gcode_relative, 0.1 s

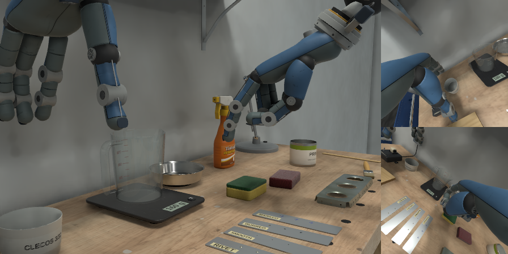R 650 -94 162, 3 0 -100, 98 19 3, 0, tips 56 124 151, 50 175 193, 9 65 103, -18 61 95. L 805 290 237, -1 0 -100, -100 0 1, 154, tips 26 17 196, 37 -167 198, 7 -168 200, -22 -169 194. Camera 340 635 289, 58 -80 -14, -81 -59 0

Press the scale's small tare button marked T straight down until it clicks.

T1 G91 G1 X-7.6 Y-3.3 Z4.9
